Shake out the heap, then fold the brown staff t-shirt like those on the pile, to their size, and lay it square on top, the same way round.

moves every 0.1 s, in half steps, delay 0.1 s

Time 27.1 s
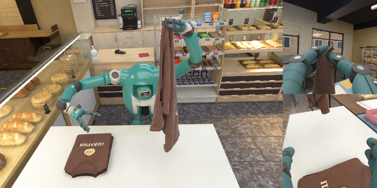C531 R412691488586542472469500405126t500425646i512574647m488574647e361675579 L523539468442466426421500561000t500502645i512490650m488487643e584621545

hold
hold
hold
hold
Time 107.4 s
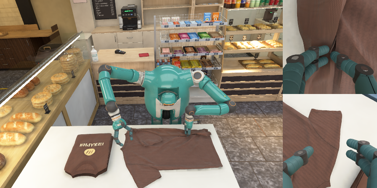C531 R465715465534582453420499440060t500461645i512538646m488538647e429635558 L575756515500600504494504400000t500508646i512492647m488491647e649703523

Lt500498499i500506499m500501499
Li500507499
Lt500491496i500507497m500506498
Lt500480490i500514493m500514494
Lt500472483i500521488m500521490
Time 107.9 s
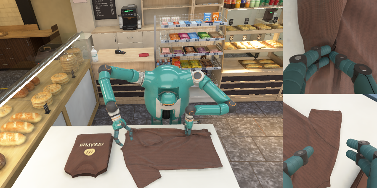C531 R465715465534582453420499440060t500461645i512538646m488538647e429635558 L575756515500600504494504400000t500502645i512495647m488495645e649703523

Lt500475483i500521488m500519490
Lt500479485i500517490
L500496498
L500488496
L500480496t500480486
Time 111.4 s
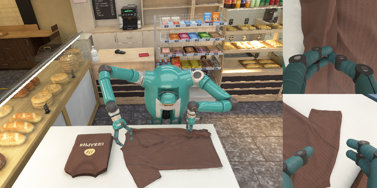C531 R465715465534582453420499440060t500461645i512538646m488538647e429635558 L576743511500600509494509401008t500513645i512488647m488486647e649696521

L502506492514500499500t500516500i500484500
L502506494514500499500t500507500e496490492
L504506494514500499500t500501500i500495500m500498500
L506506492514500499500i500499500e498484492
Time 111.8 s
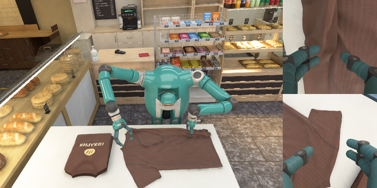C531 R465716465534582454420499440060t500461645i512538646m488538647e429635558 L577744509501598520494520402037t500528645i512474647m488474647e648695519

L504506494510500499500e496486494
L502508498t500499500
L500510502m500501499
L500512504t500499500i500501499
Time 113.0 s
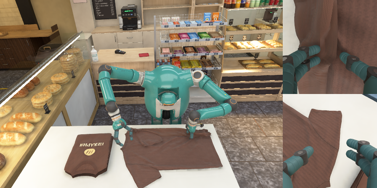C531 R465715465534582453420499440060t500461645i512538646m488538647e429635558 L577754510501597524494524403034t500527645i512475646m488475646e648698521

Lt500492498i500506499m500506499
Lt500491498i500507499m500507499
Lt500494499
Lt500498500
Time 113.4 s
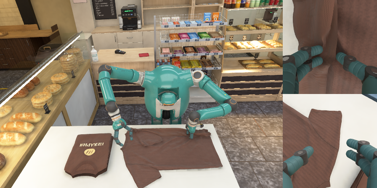C531 R465715465534582453420499440060t500461645i512538646m488538647e429635558 L577755510501597524494524403020t500518643i512481645m488481645e648698521

Lt500500501
Lt500502502i500500501m500500501
Lt500496499i500504499m500504499
Lt500486495i500512497m500511497
L500502502t500476489i500520493m500519493
Lt500479489i500518493m500517493
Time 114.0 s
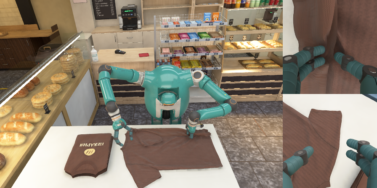C531 R465715465534582453420499440060t500461645i512538646m488538647e429635558 L578754510501597524494524403004t500510641i512489644m488489644e648698521

Lt500486493i500513495m500513495
Li500513495m500513495
L500500502t500487493
L500502502t500486492i500514494m500513494
L500502502t500485492m500513494
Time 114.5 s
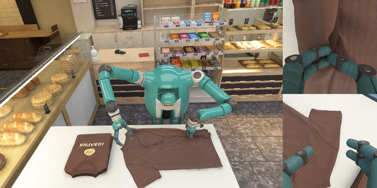C531 R465715465534582453420499440060t500461645i512538646m488538647e429635558 L578755511501597524494524403000t500505640i512494643m488494643e648698521

hold
Lm500514494
Lt500484491i500514493
hold
Li500515493m500515493
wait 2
L500492502t500483491
L500482504
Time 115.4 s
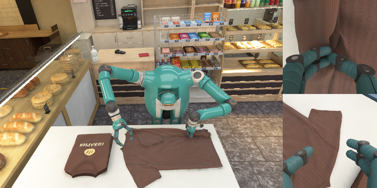C531 R465715465534582453420499440060t500461645i512538646m488538647e429635558 L578755511501597524494524403000t500504641i512494644m488494644e648698521

L500476504i500516492
L500476504t500483490m500516492
L500476502
L500476502
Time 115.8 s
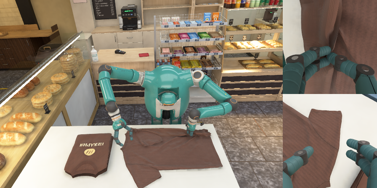C531 R465715465534582453420499440060t500461645i512538646m488538647e429635558 L578750512501597524494524403000t500504641i512494644m488494644e649696520

L500476504
L500478504
hold
L500496500502500500500
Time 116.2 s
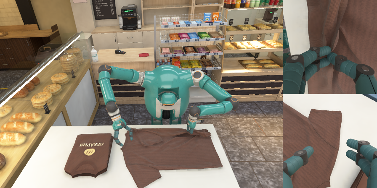C531 R465715465534582453420499440060t500461645i512538646m488538647e429635558 L578745512501597524494524403000t500504641i512494644m488494644e649693520

hold
hold
L497490510500500504500
L495478520501498510500
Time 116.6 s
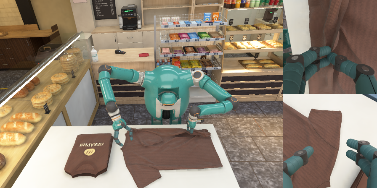C531 R465715465534582454420499440060t500461645i512538646m488538647e429635558 L578745513501597525494525403000t500504641i512494644m488494644e649693520

L495474522501498514500
L495474522501498514500
L493474522501498514500
L493474524501498514500
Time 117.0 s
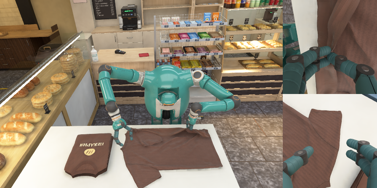C531 R465715465534582453420499440060t500461645i512538646m488538647e429635558 L576739518491597525493524403000t500504641i512494644m488494644e654692523

L495476524501498514500
L495478522501500514500
L497484512
L498494504502500502500
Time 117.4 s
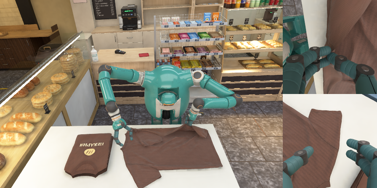C531 R465715465534582453420499440060t500461645i512538646m488538647e429635558 L575734523481595525491524403000t500504641i512494644m488494644e658691526

hold
Lm500516492
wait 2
Li500517492
L500502502
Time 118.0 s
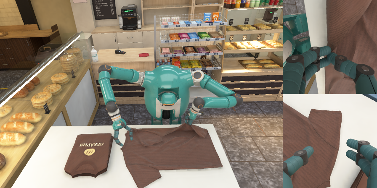C531 R465715465534582453420499440060t500461645i512538646m488538647e429635558 L575734523481595526491524403000t500504641i512494645m488494644e658691526

L503504516504500504500t500482490
L504506532508500506500
L504506538512500507500t500482489i500517491m500517492
L504508540512500507500t500482489
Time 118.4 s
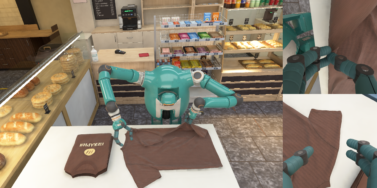C531 R465715465534582453420499440060t500461645i512538646m488538647e429635558 L575735528478593531491529405000t500504642i512494645m488494645e660692529

L504508540512500505500
L506508538512500505500
L506508538512500507500i500518491
L504508536510500507500
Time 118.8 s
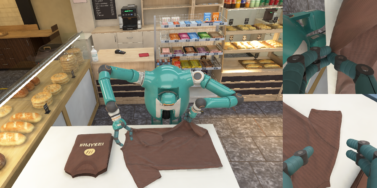C531 R465715465534582453420499440060t500461645i512538646m488538647e429635558 L576736537474588539489537408000t500504642i512494645m488495645e664695533

L501506522506500504500t500481489
L500502508m500517491
hold
Lt500481488
hold
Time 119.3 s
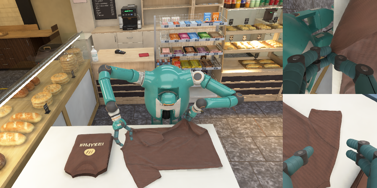C531 R465715465534582453420499440060t500461645i512538646m488538647e429635558 L577737540472587541488540409000t500504642i512494645m488495645e665695535

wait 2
L499504482496500494500
L498508466489502491500
L498510458487502489500
L498510458487500489500
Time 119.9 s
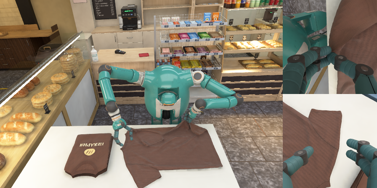C531 R465715465534582453420499440060t500461645i512538646m488538647e429635558 L577738534478590536489535407000t500504642i512494645m488495645e662695531

L498510460487500489500
L498510460485500489500
L500516462487500489500
L502522462491500490500
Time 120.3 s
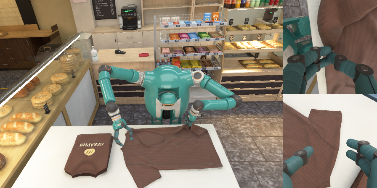C531 R465715465534582453420499440060t500461645i512538646m488538647e429635558 L576741525485595528492527404000t500503642i512494645m488495645e658695527

L502524462493502490500
L502524462493502490500
L500526464493500490500
L500526464494500492500
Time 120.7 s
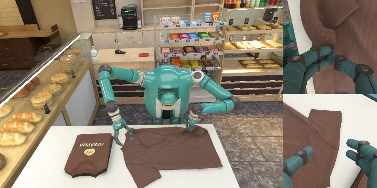C531 R465715465534582453420499440060t500461645i512538646m488538647e429635558 L577747517492597523493523403000t500503642i512494645m488495645e653696524

L500524472496500494500
L501522482
L499522488498500500500
L499522488
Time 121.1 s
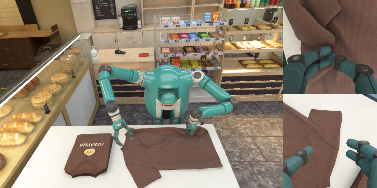C531 R465715465534582453420499440060t500461645i512538646m488538647e429635558 L577752512495598521494521402000t500503642i512494645m488495645e651698523

L500514492
hold
hold
hold
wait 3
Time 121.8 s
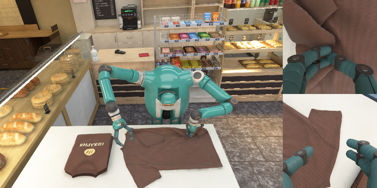C531 R465715465534582453420499440060t500461645i512538646m488538647e429635558 L577754511494598521494521402000t500503642i512494645m488495645e651699523

E508499
E532496
E565491
E594487
E607484
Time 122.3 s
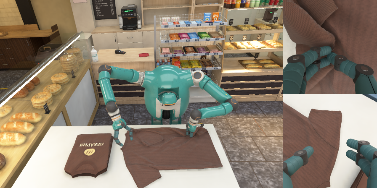C531 R465715465534582453420499440060t500461645i512538646m488538647e429635558 L577754511494598521494521402000t500503642i512494645m488495645e651699523

E600485
E574489
hold
hold
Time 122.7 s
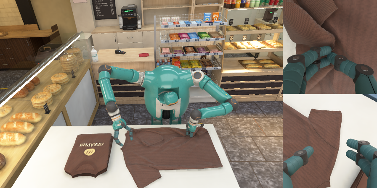C531 R465715465534582453420499440060t500461645i512538646m488538647e429635558 L577754511494598521494521402000t500503642i512494645m488495645e651699523

hold
hold
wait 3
L501500498t500484490i500515492m500515492
L500498496t500498497i500502497m500502497
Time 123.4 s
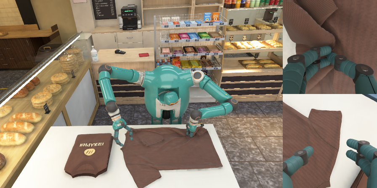C531 R465715465534582453420499440060t500461645i512538646m488538647e429635558 L577754511494598521493521402000t500503642i512494645m488495645e651699523

L499498495t500514503i500488501m500488501
L499498495t500520504i500483502m500483502
Lt500521504i500483502m500483502
Lt500511502i500491501m500491501
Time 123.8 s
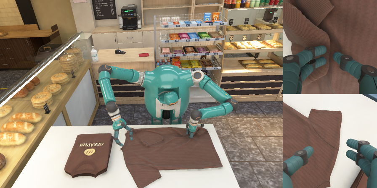C531 R465715465534582453420499440060t500461645i512538646m488538647e429635558 L577753510494598521494521402023t500521645i512480646m488480646e651698523

Lt500503500
hold
hold
R497504528503492502500t500501500i500499500m500499500 L505482496t500505500i500495500m500495500
R494510557509482505500t500508499i500494499m500494499 L508464491
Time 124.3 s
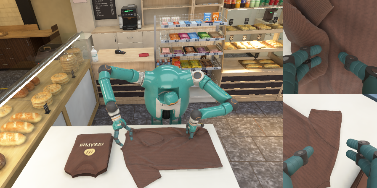C531 R465716467534583455421499439059t500461645i512538646m488538647e428635559 L577752509494598521494521402032t500525645i512476647m488476647e651698522

R491512569509476508500t500503500i500497500m500497500 L509454489
R494514569509476508500t500505500i500496500m500495500 L510458495t500503500i500496500m500496500
R498520573509474508500t500514498i500489499m500489499 L527470505500500504500t500503500
R500528582507470509500t500501500i500499500m500499500 L547486519499500506500
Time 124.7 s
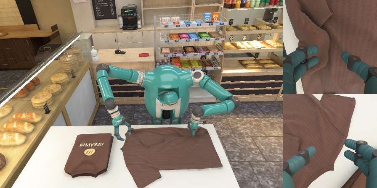C531 R463719483537587467434500425044t500470645i512531646m488531646e422636567 L580743508493598521493520402042t500530645i512471647m488471647e654693523

R501534584507468509500t500511498i500491499m500491499 L555492529498500508500
R501532584508468507500t500495501i500502501m500502501 L554492530498500508500
R499534583509468508500 L553494528499498506500
R499534583508468507500 L553494528499498506500
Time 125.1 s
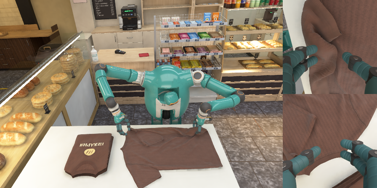C531 R463726502538591480453500411041t500471645i512529646m488529647e417640576 L592742514487597519493518402044t500531645i512470647m488470647e667688535

R502534583508470507500 L553492528498500508500
R501534584507470509500 L555492529498500508500
R501532584508468510500 L555492529498500508500
R501532584509468508500 L553492528498500508500
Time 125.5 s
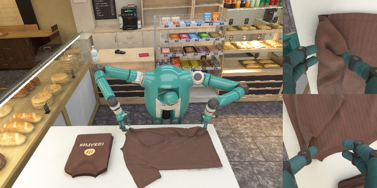C531 R463733520535593493475503403045t500469645i512530647m488530647e412645583 L604740520481597517492516402044t500531645i512470647m488470647e678679550

R501534584508468507500 L553492528499500506500
R502532578508472507500 L550492525499500506500
R502518548504482505500 L532496517
R500506516
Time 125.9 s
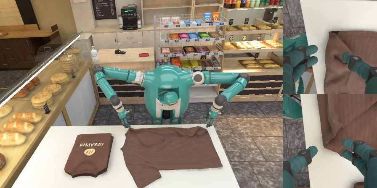C531 R463739536531595504495506400045t500469645i512530647m488530647e409649590 L613739526477596515492514401044t500531645i512470647m488470647e683667564

L501500498500500500500
hold
hold
L500500500
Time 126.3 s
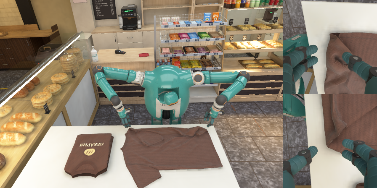C531 R463739536531595504495506400045t500469645i512530647m488530647e409650590 L613739525477596515492514401044t500531645i512470647m488470647e683666564

hold
hold
hold
R509516501498500511500t500502500i500499500m500498500 L496520502491498495500t500498500i500502500m500502500
R518534501494502522500t500506499i500495499m500495499e521470450 L491540504483498490500t500491498i500507498m500507498
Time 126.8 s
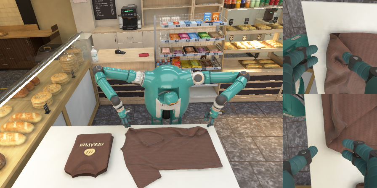C531 R464741536528596504495505400044t500469645i512530647m488530647e410648587 L613740525479597513493511401044t500531645i512470647m488470647e683667564

R524544503490502524500t500502500i500498500m500498500e528468435 L490548505479498488500t500496499i500503499m500503499
R523542500489500522500t500499500i500500501m500501500e533470429 L490544505478498489500t500490498i500508499m500508499
R513532501494500513500i500502500 L493534503485500493500t500503501i500498501m500498501
R506526501i500501500 L497526501
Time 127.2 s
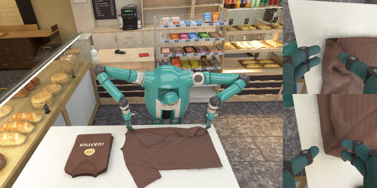C531 R468749536514599498494499400041t500470645i512529647m488528647e416642574 L611749526486599499494498400030t500523644i512476646m488476646e683673563

R500524500500500500500 L499524502
R500522500 L497522501
R500522500 L500524500
R499522502 L502522501
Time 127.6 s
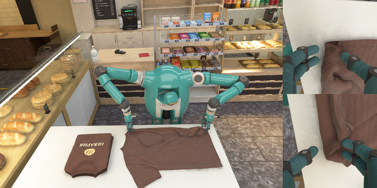C531 R468754537514599498494499400042t500470645i512529647m488529647e419642568 L611755526486599499494498400039t500529645i512473647m488473646e683677562

R498514499 L502514501
L500504500
R500500500
hold
hold
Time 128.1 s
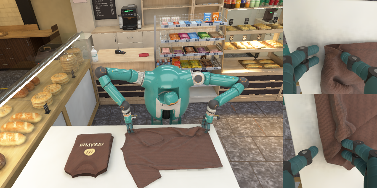C531 R468756537514599498494499400042t500470645i512529647m488529647e419642567 L611756526486599499494498400039t500529645i512472647m488473646e683678562

R500502500 L500502500
R500504500t500503501i500496500m500496500 L500504500t500497500i500504500m500504500
Rt500504501i500495500m500495500 Lt500496500i500505500
Rt500504500i500495500m500495500 L501504498t500496500m500504500
Rt500505500i500495500m500495500 Lt500496500i500505500m500504500
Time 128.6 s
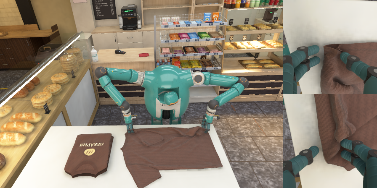C531 R468757537514599498494498400036t500473646i512525647m488526647e419642566 L611757526486599499494498400033t500526645i512475646m488476646e683679562

Rt500506500i500495500m500495500 Lt500496500m500504500
Ri500495500m500495500 Lt500496500i500504500m500504500
Rt500505500i500495500m500495500 Lt500496500i500504500m500504500
Rt500505500i500495500m500495500 Lt500496500m500504500
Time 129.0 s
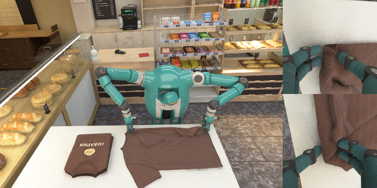C531 R468757536514599498494499400025t500479646i512520647m488521647e419642566 L611757526486599499494498400025t500522645i512478646m488480646e683679562

Rt500505500i500495500m500495500 Lt500496500i500504500m500504500
Rt500505500i500495500m500495500 Lt500496500m500504500
Rt500505500i500495500m500494500 Lt500496500i500504500m500504500
Rt500505500i500495500m500494500 Lt500496500m500504500
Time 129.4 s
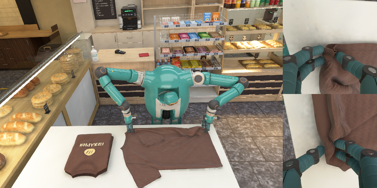C531 R468757536514599498494498400014t500485646i512514647m488517647e419642566 L611757526486599499494498400017t500518645i512482646m488484646e683679562

Rt500506500i500495500m500494500 Lt500495500i500503501m500505500
Rt500506500i500495500m500494500 Lt500495500i500504501m500505500
Rt500506500i500495500m500493500 Lt500495500m500505500
Rt500506499i500494499m500493499 Lt500495500i500505500m500505500
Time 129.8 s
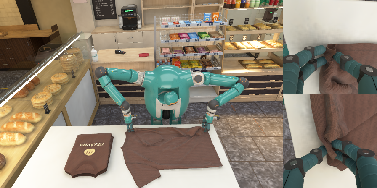C531 R468757537514599498494498400003t500490646i512510647m488511647e419642566 L611756526486599499494498400010t500514646i512485647m488488647e683679562

Rt500507499i500493499m500493499 Lt500494500i500505500m500506500
Rt500503499i500493499m500497499 Lt500494500i500505500m500507500
Rt500508496i500494497m500494497 Lt500499499i500505500m500507499
Rt500519490i500485492m500485493 Li500506500m500509499
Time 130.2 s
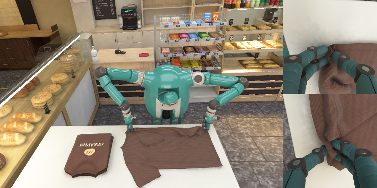C531 R468756536514599498494498400001t500491647i512508648m488509648e419642566 L611756526486599499494498400002t500510646i512490647m488492648e683678562

Rt500529483i500478488m500478489 Li500506500m500508498
Rt500531481i500475487m500475488 Li500506500
L500504500i500506500
Rm500477488 Lt500494498i500504498m500508497
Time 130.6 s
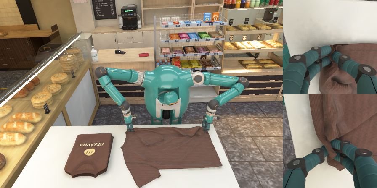C531 R468757537514599498494499400000t500493646i512509648m488507647e419642566 L611756526486599499494498400000t500512646i512496647m488496648e683678562

Lt500483492i500511494m500516492
Lt500474485i500518489m500523487
Lt500472483i500520488m500525485
hold
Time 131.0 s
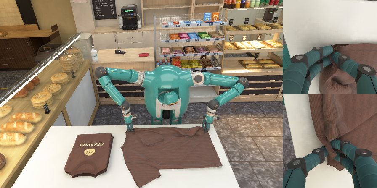C531 R468757537514599498494499400000t500493646i512509648m488507647e419642566 L611757526486599499494498400000t500510645i512498646m488498647e683679562

Lt500473484m500524486
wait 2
R500486493 L500488496
R498472487501500498500 L501474491502500501500
R499466486 L501468487501500503500t500475486i500518490m500522487
R498468487502500497500 L501468487t500481491i500513493m500518491
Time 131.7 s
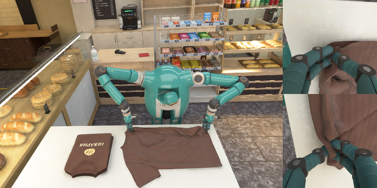C531 R468752534514599498494499400000t500493646i512509648m488507647e418641570 L611752524485599499494498400000t500510645i512498646m488498647e683676562

R497468486 L499466486502500504500t500487494i500508496m500513494
R498468485501500498500 L501466487
R498468485501500498500 L501468487e498476496
R498470487501500498500 L500470488502500501500
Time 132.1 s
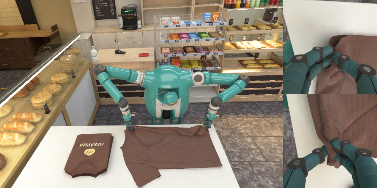C531 R467745531516599499494500400000t500493646i512509648m488507647e417641574 L611745521483599500494499400000t500511645i512497646m488497648e682671561

R500482493501500498500 L500482493
R499494497
L500500500
hold
